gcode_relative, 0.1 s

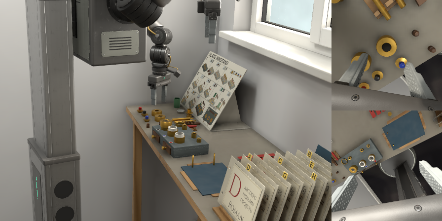R 380 -135 457, 0 0 -100, -45 -89 0, 110. L 463 366 92, -1 0 -100, -89 -45 1, 65. Base. Camera -502 -1456 701, 46 84 -30, 88 -47 3

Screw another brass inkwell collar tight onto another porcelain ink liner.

T2 G91 G1 X6.0 Y15.9 Z-4.8 A-0.2 B-0.2 C3.5 S64.9
